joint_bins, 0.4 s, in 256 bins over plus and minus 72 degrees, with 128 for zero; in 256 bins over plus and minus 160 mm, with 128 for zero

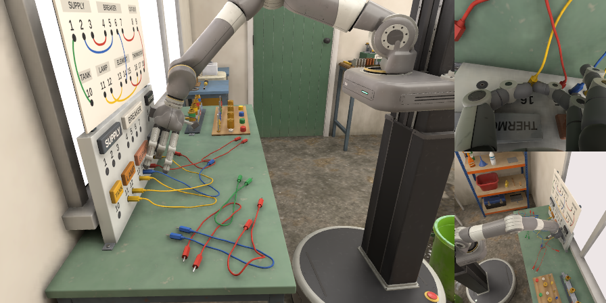R joints 23 62 30 80 -45 28 -84, 806 -10 58, 38 12 -92, -12 99 8, 0, tips 0 -9 154, 30 95 177, 0 14 165, -30 93 177. Torso joints 819. Camera 623 925 479, -5 -91 -41, -100 7 -4

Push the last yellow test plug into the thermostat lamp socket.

128 122 123 143 127 109 139 15 128 118 132 128 128 128 128 149 138 128 129 127 128
